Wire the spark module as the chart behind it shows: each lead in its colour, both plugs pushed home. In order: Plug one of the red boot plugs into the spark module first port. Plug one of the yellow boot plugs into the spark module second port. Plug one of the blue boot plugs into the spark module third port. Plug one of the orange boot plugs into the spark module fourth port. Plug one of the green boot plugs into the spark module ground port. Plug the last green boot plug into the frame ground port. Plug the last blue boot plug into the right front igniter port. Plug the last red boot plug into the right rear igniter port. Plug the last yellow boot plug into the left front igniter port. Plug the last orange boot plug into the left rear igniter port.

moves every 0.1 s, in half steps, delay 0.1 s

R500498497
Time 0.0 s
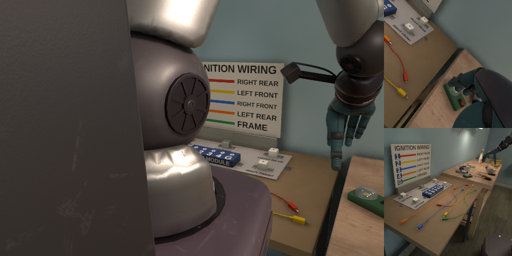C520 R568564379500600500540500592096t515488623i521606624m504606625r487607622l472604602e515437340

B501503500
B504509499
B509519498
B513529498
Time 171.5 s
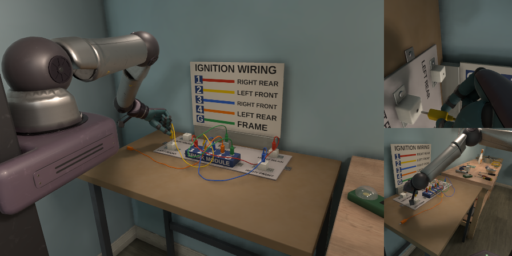C520 R472606540569569477531500595003t515533624i516557626m507545563r490543556l478542551e464514462

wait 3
R502498497
hold
hold
R502498497501500498500
R502500494505500496500
R502502494506500495500
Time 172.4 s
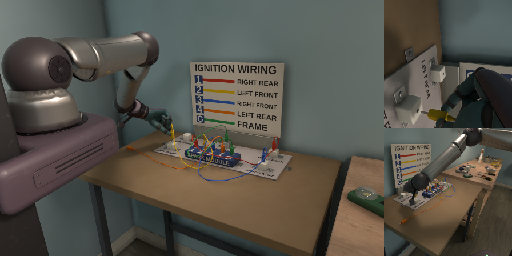C520 R472606540569569477531500595003t515533624i516557626m507545564r490543557l478542552e464514462

R499502494
R500504497
R500506497503500500500
R501508498
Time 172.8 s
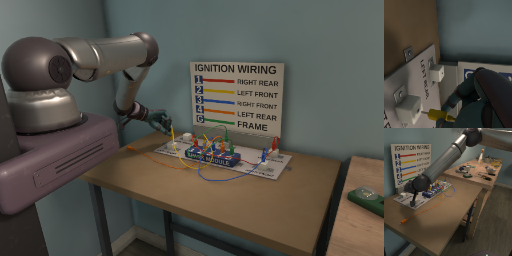C520 R472607539571568479531496595003t515533624i516557626m507545564r490543557l478542552e463515463

R500508497
R500508497
R500508497
R501506498
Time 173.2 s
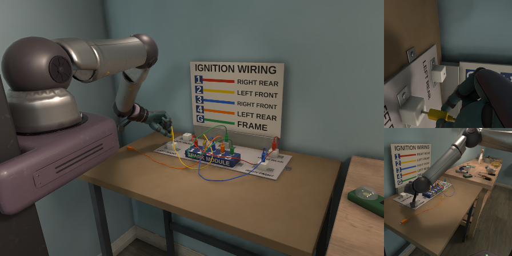C520 R472609539571568480531495595003t515533624i516557626m507545564r490543557l478542552e463516463

Rt502508498i502490496
R501498496t502510497i502487495
Rr500500499l500500499
Ri502488496m500500499
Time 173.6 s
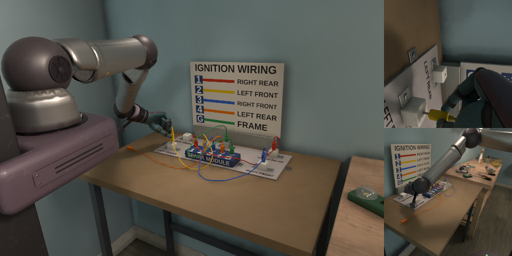C520 R472609539571568480531495595003t514533624i516556625m507545564r490543557l478542552e463516463

Rt502511497i502489496
R501498498
hold
Rt501507499i501493498
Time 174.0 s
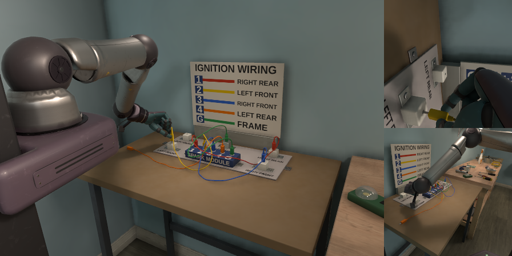C520 R472609539571568480531495595003t515533624i516556626m507545563r490543556l478542551e463516463

R498496499m500500501l500500501
R498498499t501507498r500500501
R498502499i501492497m500499501
R500506497
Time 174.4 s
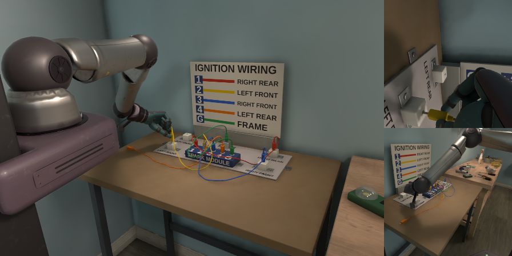C520 R472609539571568480531495595003t515533625i516556626m507545564r490543557l478542552e462516463

R501510496t502508498i502491497
R501514496497500500500t503510498i502490497l501500500
R500516493t503511497i502489496r500500499
R500520490t504512496i502487495m500501499
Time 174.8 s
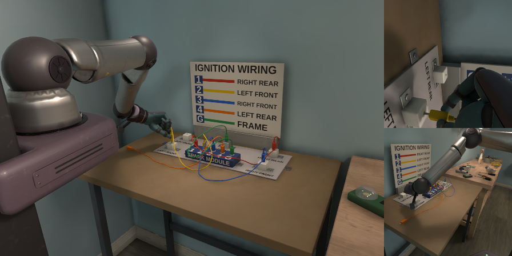C520 R472610540571567480531495595003t514533624i516556626m507544564r490543557l478542552e462517463

R501522488t503513496i502485494l500500499
R503520490t504515496i503484494
hold
hold
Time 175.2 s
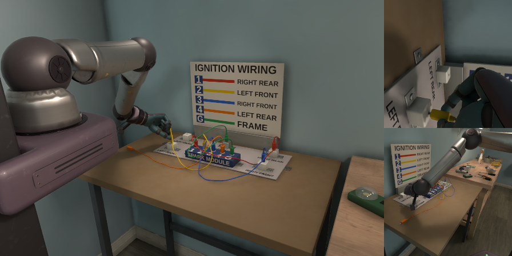C520 R472611539571567480531496595002t513534624i516556626m507545563r490543557l478542551e461518463

Rm500500499r500501499
R501516491499500502500
hold
Rt504514496
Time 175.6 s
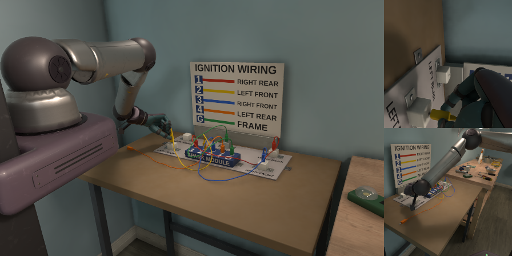C520 R472611539571567480531495595002t513534624i517557626m507545563r490543556l478542551e461519464

R504516488t504519493i503479491
R501518486t505522491i504476489
R502522484t506523491i504475488
R502524484
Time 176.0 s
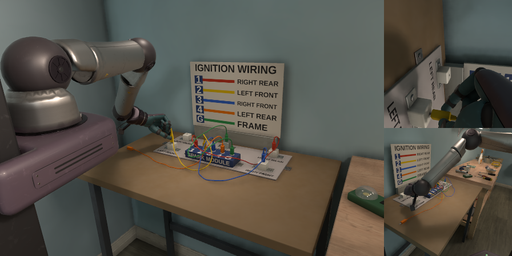C520 R471612539571567480531495595001t511535623i516557626m507545562r490543556l478542551e461519464

R502526484t506522492
R502526484
hold
hold
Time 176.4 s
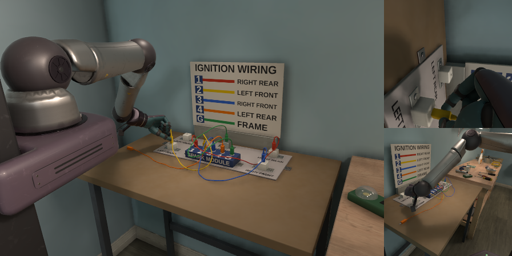C520 R472613539572567480531495595001t512536623i516558626m507545562r490543556l478542551e461519464

hold
R501512488
R501504491
R502496494
R502492494
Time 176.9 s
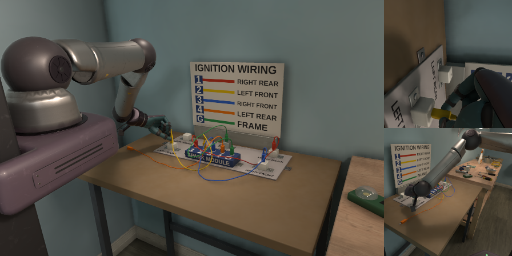C520 R472613539571567480531495595001t512536623i516558626m507545562r490543556l478542551e461519464

R502492494499500502500
hold
hold
hold
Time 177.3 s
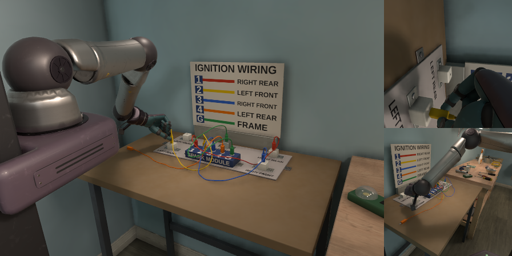C520 R472612539571568480531496595001t514535624i517558626m507545562r490543556l478542551e462518463

R501498496500500500500
Rt502522491
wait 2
Rt501514495i502484494
Rt500502499i500497499
Rt500498500i500502500
Rt500496500i499504500
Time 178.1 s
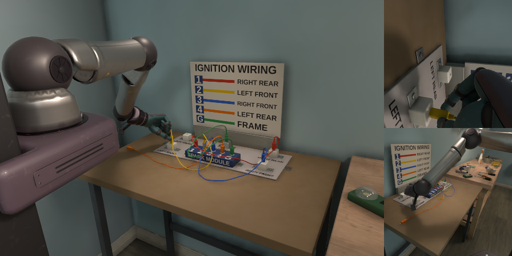C520 R472612539571568480531496595002t514535624i517558626m507545562r490543556l478542551e462518463

Rt500492500i499508499m500500502r500499501l500499501
Rt501484500i499518499r500500503
R501498498t501487500i499515499m500499505r500499505l501498505
Ri499509500m499500506r500497505l501499504
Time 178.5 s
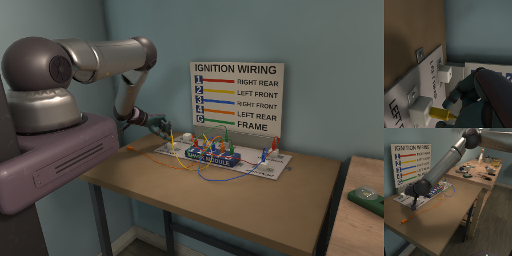C520 R472612539571568480531496595020t514523624i516571625m507545564r490543558l478541552e462518463

Ri499501500m499500506r500498506
Rm500500506r500500503l500500505
Ri500499500m500499504r500500503
Rm500499503r500500502l501499503
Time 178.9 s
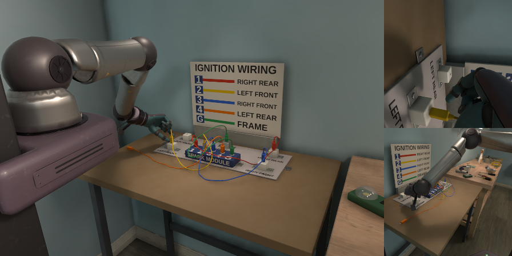C520 R472612539571568480531496595027t515518624i515576625m506545571r490541563l478540556e462518463

R500496497m500499502
R497494498r500499501
R491488499
R486482499502500501500
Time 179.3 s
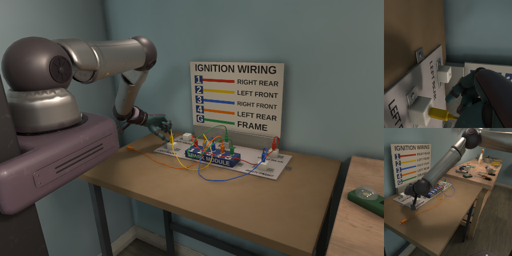C520 R471611539571568480531496595026t515518624i515576625m506543574r490540565l479539559e462518463

R479476502503502507500
R475472504510506517500
R469470505515508528500
R466472503519508536500
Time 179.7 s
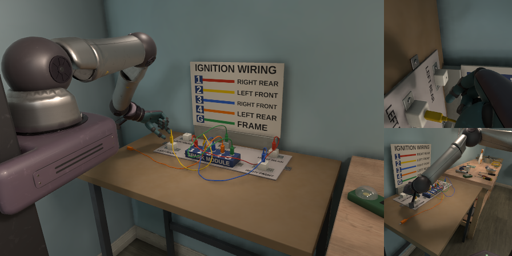C520 R467608540566573481533495594026t515518624i515576625m506543574r490540566l479539559e462515463

R466476500521508540500
R464486496522508541500
R463494493522508541500e545494476
R461494492522506541500e546498474
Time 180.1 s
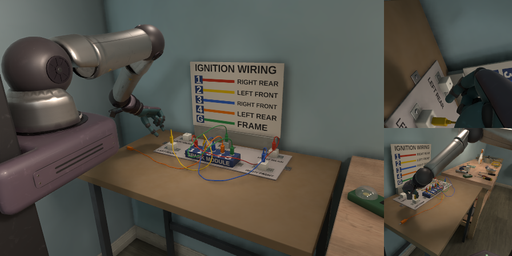C520 R460605540546588488539491592026t515518624i515576625m506543574r490540566l479539559e468510460

R463492490522506541500e548500471
R463490490522506541500e547502470
R461490489521506542500e549506466
R461492489521504542500e550514465
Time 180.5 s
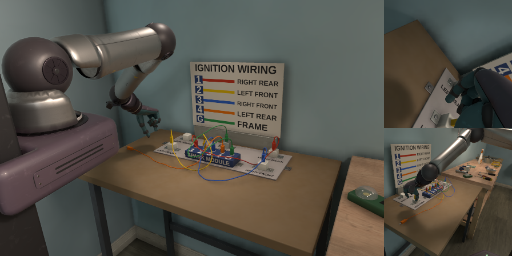C520 R452604539523597500545490589026t515518624i515576625m506543574r490540566l479539559e477510455

R463496490521504542500
R465506490521504542500
R468516489520506544500
R471524492520506544500
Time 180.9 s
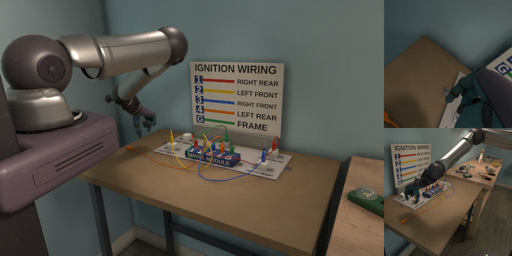C520 R444605538497599512550491586026t515518624i515576625m506543574r490540566l479539559e485513449

R476532492520504544500
R478534496520504544500e534584456
R480536498518506543500e531590453
R480536500518508543500e522598452
